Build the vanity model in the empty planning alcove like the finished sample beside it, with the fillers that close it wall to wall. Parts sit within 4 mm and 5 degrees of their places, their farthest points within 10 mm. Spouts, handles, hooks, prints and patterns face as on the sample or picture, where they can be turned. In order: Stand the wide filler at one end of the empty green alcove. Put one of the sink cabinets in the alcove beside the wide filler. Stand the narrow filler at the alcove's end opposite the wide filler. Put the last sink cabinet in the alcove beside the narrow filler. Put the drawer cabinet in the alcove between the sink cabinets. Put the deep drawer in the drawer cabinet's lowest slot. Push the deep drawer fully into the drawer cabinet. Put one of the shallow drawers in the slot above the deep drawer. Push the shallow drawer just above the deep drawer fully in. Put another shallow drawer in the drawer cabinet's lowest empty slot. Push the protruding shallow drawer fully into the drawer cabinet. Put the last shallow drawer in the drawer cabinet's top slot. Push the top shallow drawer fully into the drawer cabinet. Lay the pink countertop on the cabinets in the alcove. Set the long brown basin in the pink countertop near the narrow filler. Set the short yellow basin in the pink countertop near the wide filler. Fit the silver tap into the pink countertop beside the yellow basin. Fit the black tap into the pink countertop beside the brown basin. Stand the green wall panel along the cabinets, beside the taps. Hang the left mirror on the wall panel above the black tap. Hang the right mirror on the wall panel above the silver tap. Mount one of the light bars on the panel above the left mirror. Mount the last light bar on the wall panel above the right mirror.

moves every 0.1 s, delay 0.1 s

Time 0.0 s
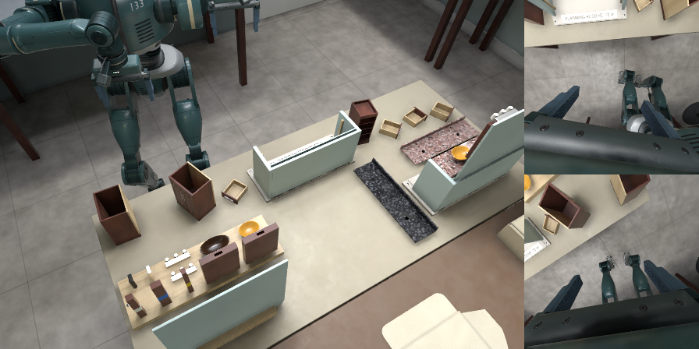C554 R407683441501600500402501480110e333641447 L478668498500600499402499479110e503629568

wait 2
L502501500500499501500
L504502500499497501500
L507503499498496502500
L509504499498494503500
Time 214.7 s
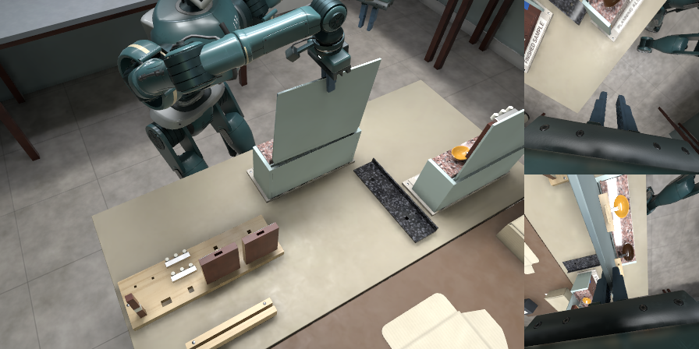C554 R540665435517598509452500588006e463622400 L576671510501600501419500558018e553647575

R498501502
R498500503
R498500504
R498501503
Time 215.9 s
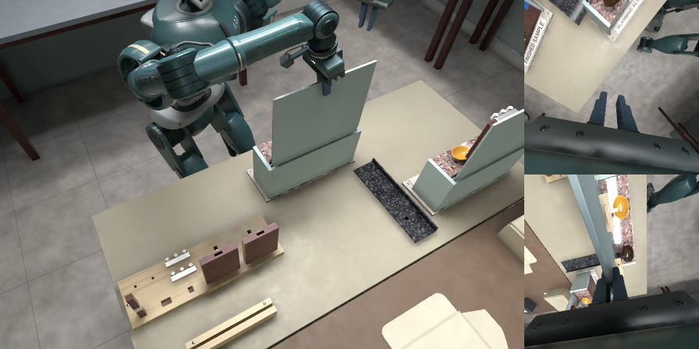C554 R538667435520597511452500588006e460623396 L576671510501600501419500558018e553647575

hold
R500506499
R500512499
R500518499e500503498
R500519498
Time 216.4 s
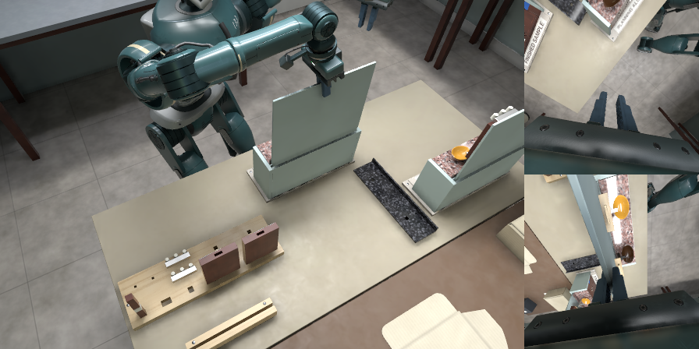C554 R538669435520597511452500588006e460624396 L575671510501600501419500558018e553647575

R500517499
R500514499
R500512499
R501509499
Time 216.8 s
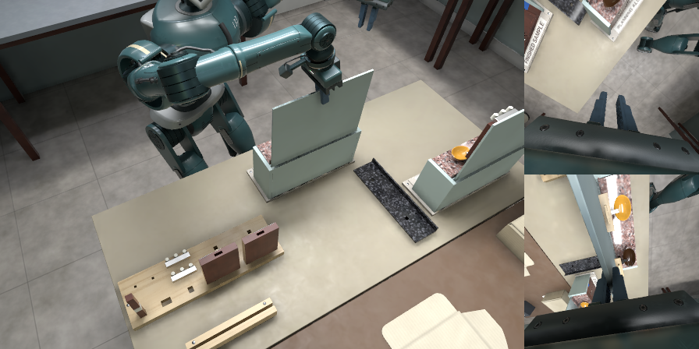C554 R538675435520597511452500588006e460625395 L576671510501600501419500558018e553647575

R501506499
R500506499
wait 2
R500500499500500500500
hold
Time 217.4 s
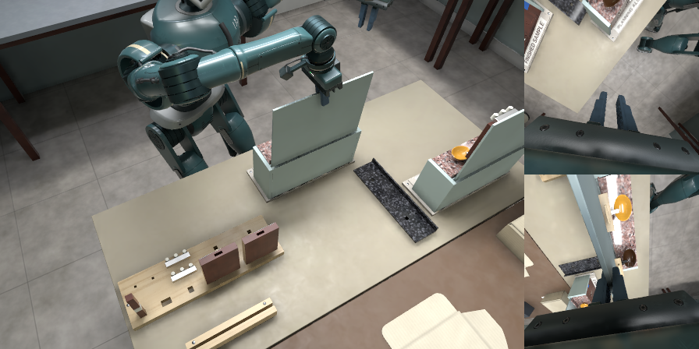C554 R538676435519598511452500588006e461625395 L576671510501600501419500558018e553647575

hold
hold
R500499500
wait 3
R500500500500500500514
hold
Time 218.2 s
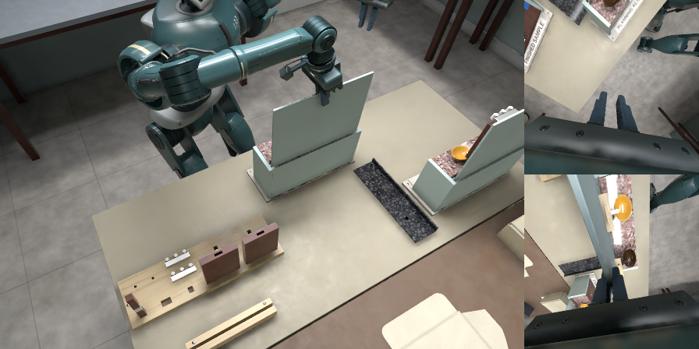C554 R538676435519598511452500588006e461626395 L576671510501600501419500558018e553647575

hold
hold
R500498500
R499492500
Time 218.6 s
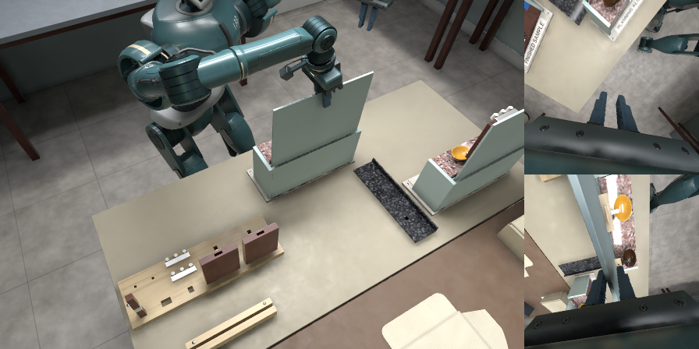C554 R538676435519598511452500588020e461626395 L576671510501600501419500558018e553647575

R499485499
R500476499499500500500
R498470498499498501500
R490472490499491501500
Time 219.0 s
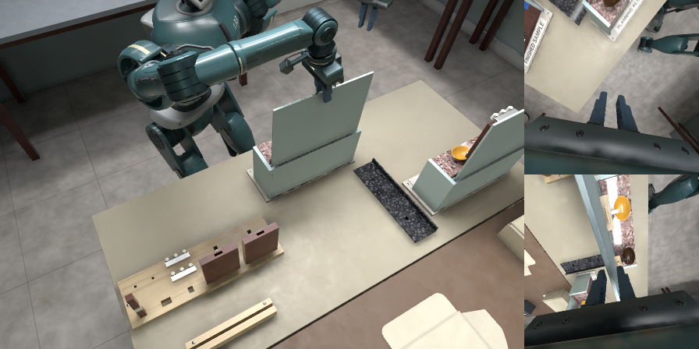C554 R538669434519598511452500588020e460624396 L576671510501600501419500558018e553647575

R480480478498483502540
R470486464498475502540
R464490456497469503540e473509477
R461492453496466503540e472509479
